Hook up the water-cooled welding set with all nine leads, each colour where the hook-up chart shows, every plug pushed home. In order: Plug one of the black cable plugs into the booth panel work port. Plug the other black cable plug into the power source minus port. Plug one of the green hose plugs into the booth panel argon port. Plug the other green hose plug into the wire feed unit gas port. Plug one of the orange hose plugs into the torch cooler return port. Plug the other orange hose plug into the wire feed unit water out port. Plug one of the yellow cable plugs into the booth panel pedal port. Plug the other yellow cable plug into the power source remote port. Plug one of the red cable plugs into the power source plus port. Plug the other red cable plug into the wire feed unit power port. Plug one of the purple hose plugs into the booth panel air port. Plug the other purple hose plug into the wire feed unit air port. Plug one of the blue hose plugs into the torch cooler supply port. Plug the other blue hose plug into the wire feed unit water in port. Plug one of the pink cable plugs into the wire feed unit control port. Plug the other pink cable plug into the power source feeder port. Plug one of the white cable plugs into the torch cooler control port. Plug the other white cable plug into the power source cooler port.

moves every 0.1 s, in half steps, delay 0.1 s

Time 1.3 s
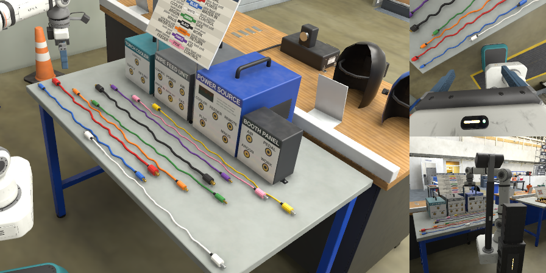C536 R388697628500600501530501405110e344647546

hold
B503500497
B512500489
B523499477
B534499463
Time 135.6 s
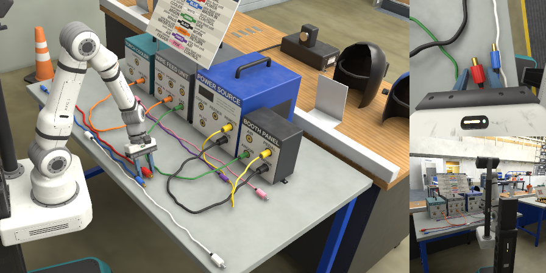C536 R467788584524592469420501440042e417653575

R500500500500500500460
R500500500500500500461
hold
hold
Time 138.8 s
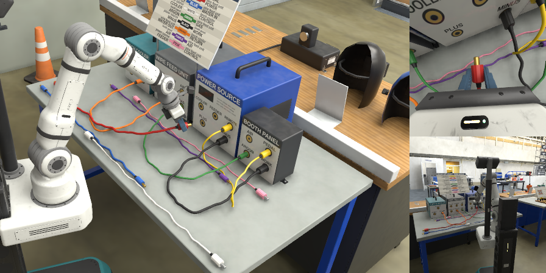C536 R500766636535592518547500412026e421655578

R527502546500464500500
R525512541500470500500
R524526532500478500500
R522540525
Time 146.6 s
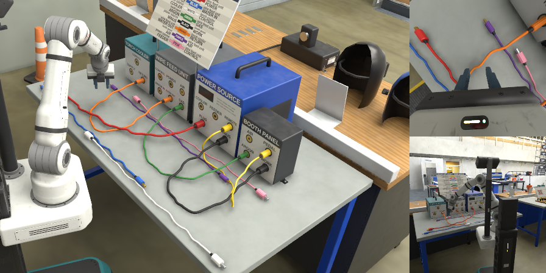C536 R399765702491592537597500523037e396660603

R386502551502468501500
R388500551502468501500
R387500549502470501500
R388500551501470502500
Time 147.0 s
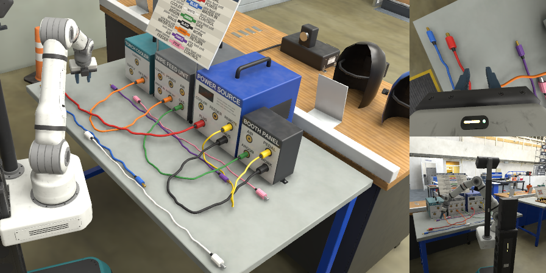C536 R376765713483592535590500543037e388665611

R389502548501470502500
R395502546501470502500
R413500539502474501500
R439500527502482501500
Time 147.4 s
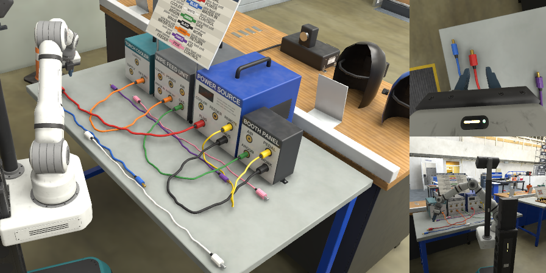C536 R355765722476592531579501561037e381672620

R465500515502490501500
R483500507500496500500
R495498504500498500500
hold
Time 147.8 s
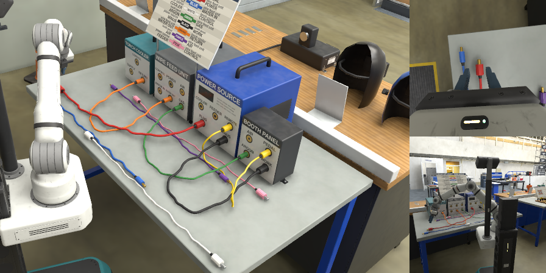C536 R350765724474592530576500565037e379675622

hold
hold
R500512500
R501528502
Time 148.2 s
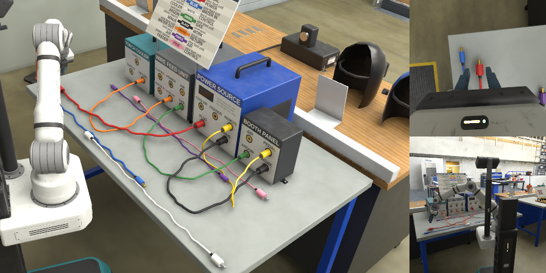C536 R350766724474592530576500565037e379675622

R502548501500502500500
R503560503
R503562503
R503560503
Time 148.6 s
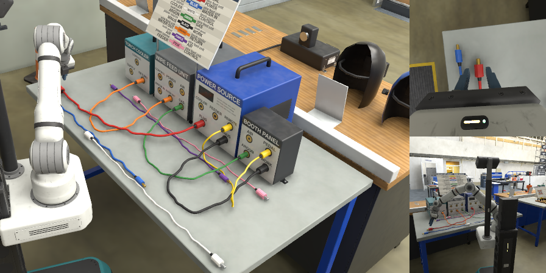C536 R351777725474592531577500564037e379679626

R502552501
R500542500502502499500
R500528500
R500520500
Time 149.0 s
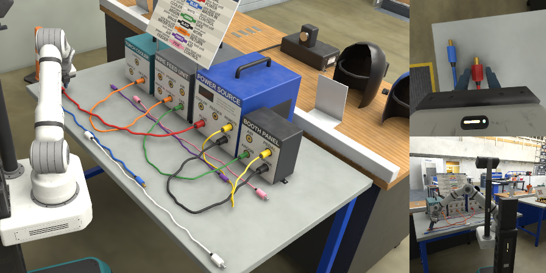C536 R351786725475591531577500563037e378682629

R500510500
R500504500
hold
hold
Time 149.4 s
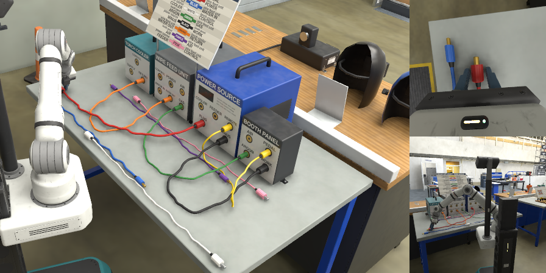C536 R351787725475591532577500563037e378683629

hold
R500500500500500500463
hold
hold
hold
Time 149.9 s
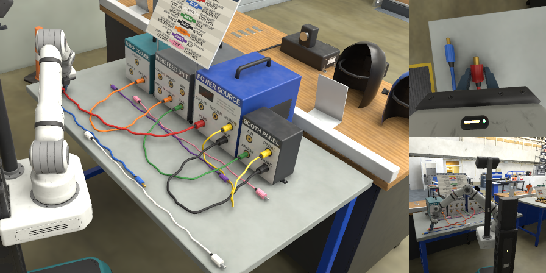C536 R351788725475591532577500563028e378683629

hold
hold
R500492500
R500480500
R500458500
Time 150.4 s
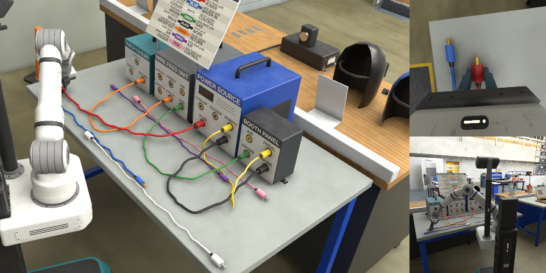C536 R351786725475591531577500563027e378682629

R502434499
R513424500500504500500
R532430503500510500500
R560450505498520501500
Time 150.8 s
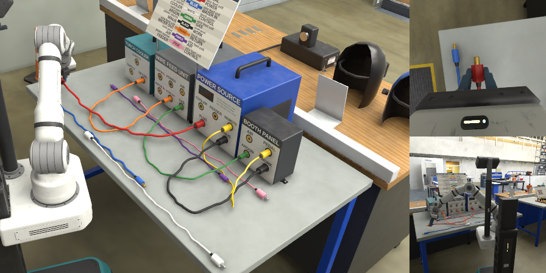C536 R355771725476591533580500560027e380677624

R588470507498530501500
R607482507500536500500
R613488508500538500500
R615488507499540498500
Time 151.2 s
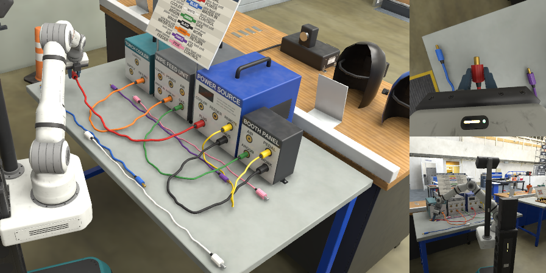C536 R376768727484591537593501538027e387673621

R617490507499540498500
R615490499499540498500
R614488489500540500500
R611486479500540500500
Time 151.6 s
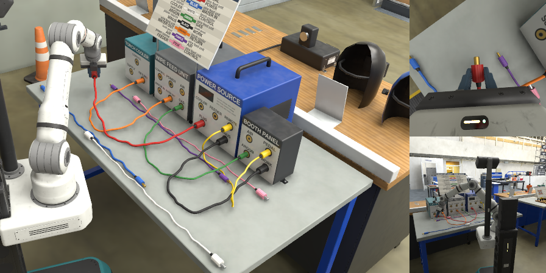C536 R400766726495591540599501510027e395672619

R611484473499540498500
R611486466499540498500
R610484465499540498500
R610484465500540500500
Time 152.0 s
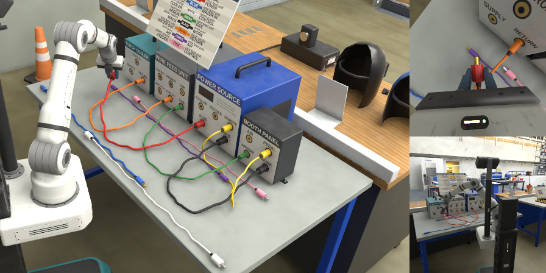C536 R422762719507592540598501482027e401668614

R610486465498540501500
R608486463498540501500
R607484459499540498500
R600482451499540498500
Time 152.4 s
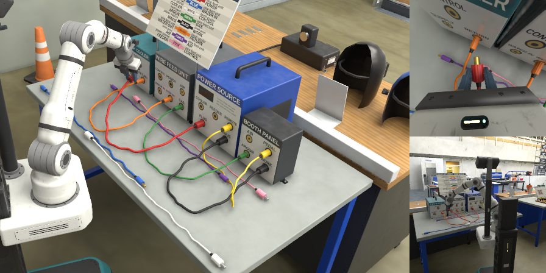C536 R442760713516592537591501459027e408667610

R592484437499538498500
R582484425500538500500
R578482418500540500500
R570486427498536501500
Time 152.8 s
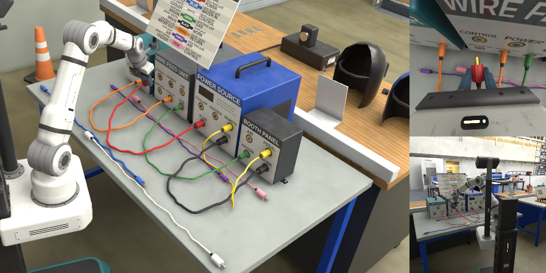C536 R461756696526592530574501433027e411663603

R564496447498528499500
R550504472498518499500
R534508494
R518506503500504500500
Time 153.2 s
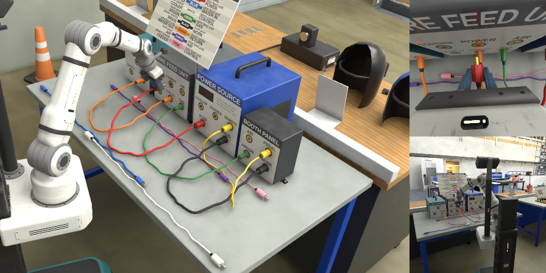C536 R471757692529592526566500425027e415662601

hold
hold
hold
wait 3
R507498504
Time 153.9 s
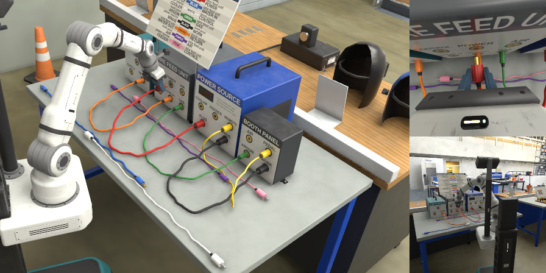C536 R471757692530592526566501424027e415663602

R513496509499500498500
R516498512
R514498512
R517498514
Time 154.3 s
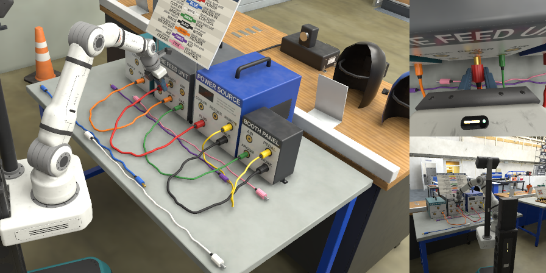C536 R474757694530592526565500424027e416664604

R517498514
R511500509
hold
hold
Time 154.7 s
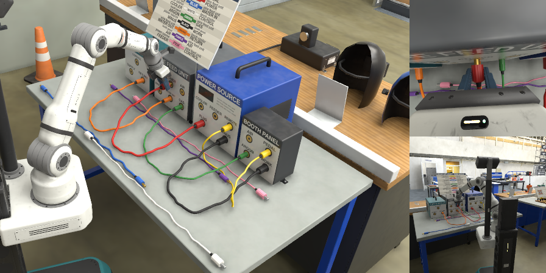C536 R476757696530592526565500424027e418666605

R512498513
R523498522
R529498527
R526498524502498499500
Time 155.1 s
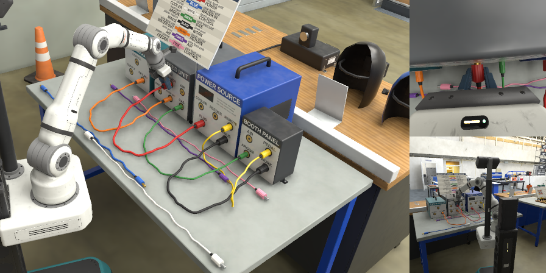C536 R478757698529592525565499424027e420668607

R520498519
R518498518
R509498510
R498498501
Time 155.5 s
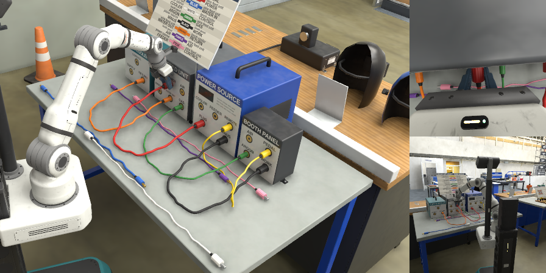C536 R478757698529593524565500424027e420669608

R498498499
R498498499
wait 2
R498498499502500499510
R498498499502500499509
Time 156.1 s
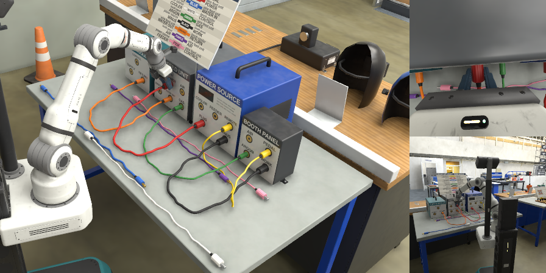C536 R478757698530592526566500424027e419667607

hold
hold
hold
hold
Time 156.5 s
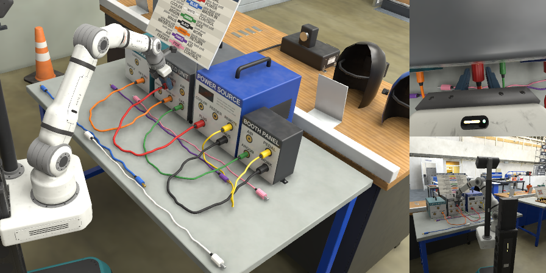C536 R478757697530592527566500425036e419667606

R498494499
R494482495
R490462488
R486442481
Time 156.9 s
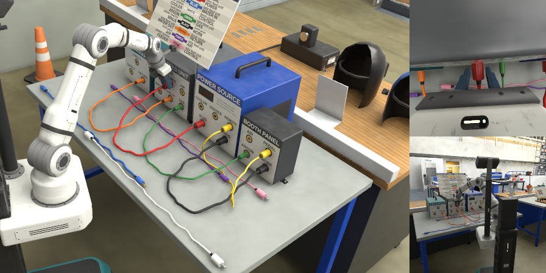C536 R477754697530592527566500425036e418666605

R488436466500506500500
R498446444500516500500
R510462422500526500500
R521474404500534500500
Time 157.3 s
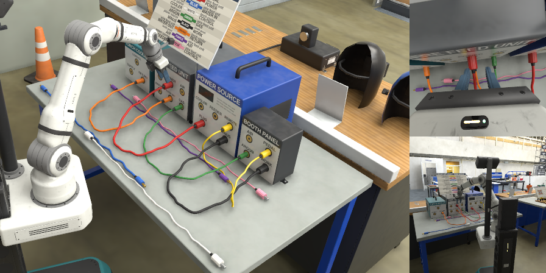C536 R477742684533591523556501417036e414659595

R525482394498538501500
R528488391498538501500
R533492394498538501500
R540498396500540500500
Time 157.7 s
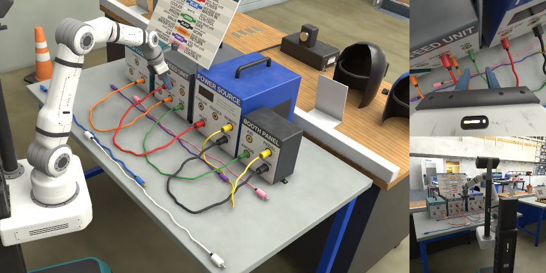C536 R483740662538592513531501405036e411654584

R547506398500540500500
R552512403498540501500
R557516405498540501500
R558518407499538498500
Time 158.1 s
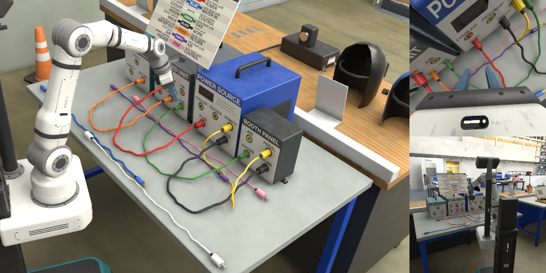C536 R492742645539592504507501400036e412652578

R557520404499538498500
R557518404498540501500
R557520405498540501500
R558520407500538500500
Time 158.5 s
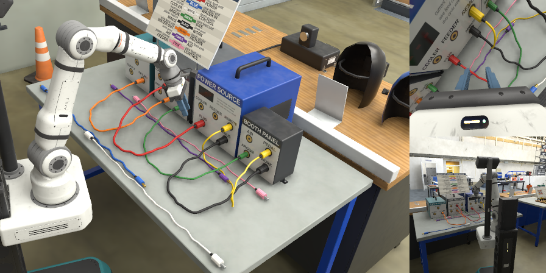C536 R505747623538592491477501403036e416653575

R558520407499538498500
R561524411499540498500
R565530418498540501500
R569536425500538500500
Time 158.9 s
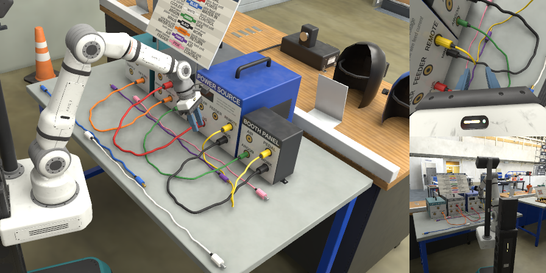C536 R516751607535592483454501411036e424655574

R571542431500538500500
R574544434499538498500
R573544438499538498500
R571542439499536498500
